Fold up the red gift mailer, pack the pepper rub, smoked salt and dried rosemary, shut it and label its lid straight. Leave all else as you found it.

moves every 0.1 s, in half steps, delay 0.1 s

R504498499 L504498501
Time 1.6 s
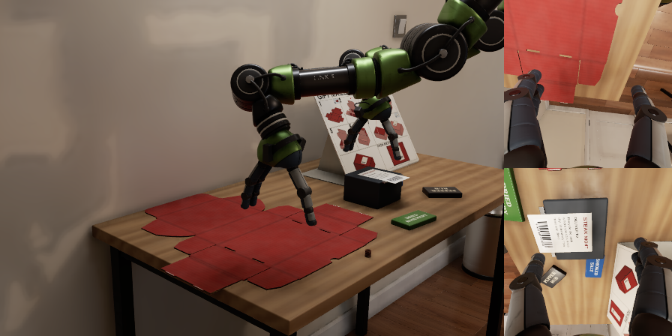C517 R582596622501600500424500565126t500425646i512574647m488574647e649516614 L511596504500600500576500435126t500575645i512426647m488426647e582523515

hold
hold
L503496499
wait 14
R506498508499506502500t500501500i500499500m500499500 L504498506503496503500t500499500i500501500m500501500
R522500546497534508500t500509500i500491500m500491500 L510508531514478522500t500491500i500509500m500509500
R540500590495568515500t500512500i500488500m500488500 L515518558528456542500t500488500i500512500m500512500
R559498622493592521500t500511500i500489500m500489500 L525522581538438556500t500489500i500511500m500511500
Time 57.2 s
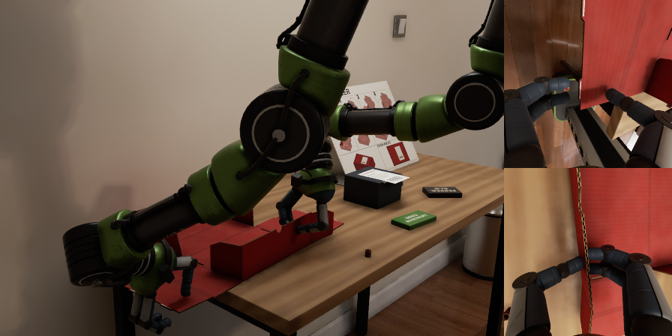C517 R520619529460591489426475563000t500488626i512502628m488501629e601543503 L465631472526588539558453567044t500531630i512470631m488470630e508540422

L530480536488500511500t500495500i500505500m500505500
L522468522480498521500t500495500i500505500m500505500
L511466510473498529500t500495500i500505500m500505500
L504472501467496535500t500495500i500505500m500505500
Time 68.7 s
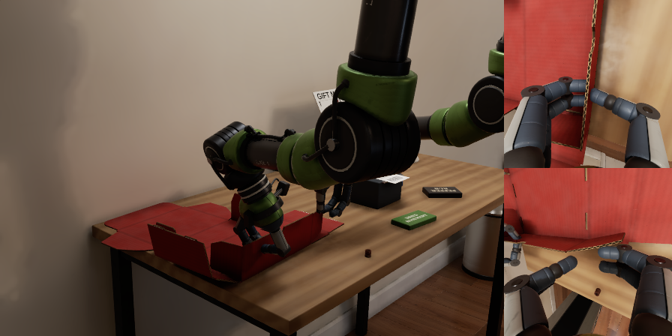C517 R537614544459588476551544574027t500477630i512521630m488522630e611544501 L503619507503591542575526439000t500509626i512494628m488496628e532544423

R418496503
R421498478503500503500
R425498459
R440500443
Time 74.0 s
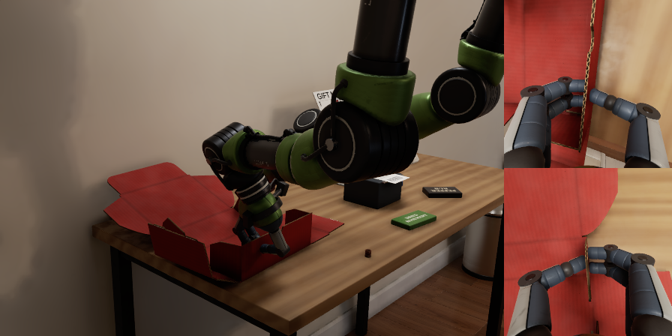C517 R496614569451577541564500577000t500492628i512506630m488506630e598542508 L503620507503591542575526439000t500508625i512494628m488496628e532544423

R543510462
R542518460
R544526458
R545534456
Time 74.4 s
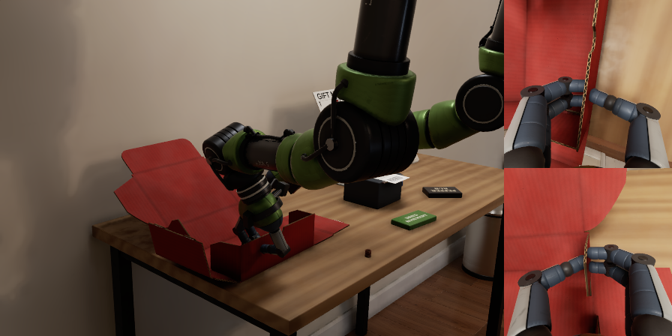C517 R502613564446570546565500576000t500491629i512507630m488506631e606544501 L503620507503591542575526438000t500508625i512494628m488495628e532544423

R544542458
R539548463
R526542473
Ri500485492m500485489
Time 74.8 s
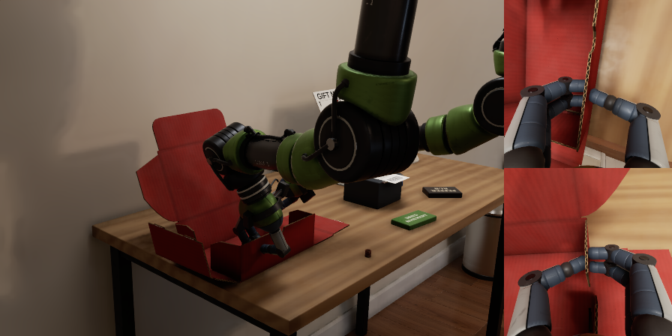C517 R509617559446570547565500576000t500493627i512508629m488507631e612544496 L503620507503591542574526438000t500508625i512494628m488495628e532544424

R505520491
hold
hold
hold
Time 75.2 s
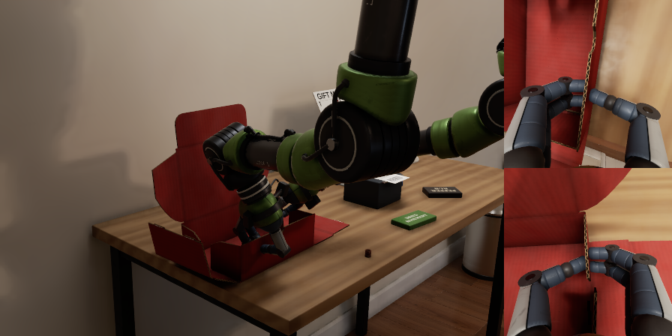C517 R511619557446570547565500576000t500493627i512508629m488507632e613545495 L503620507503591542574526438000t500508625i512494628m488495628e532544423

R499512496499500497500 L498508499t500492496i500507497m500507497
R501512496499502497500 L498506499t500499500i500501500m500501500
R503512497498504499500 L498502499t500501500i500499500m500499500
R503512499496504499500 L501494498t500503500i500498500m500498500
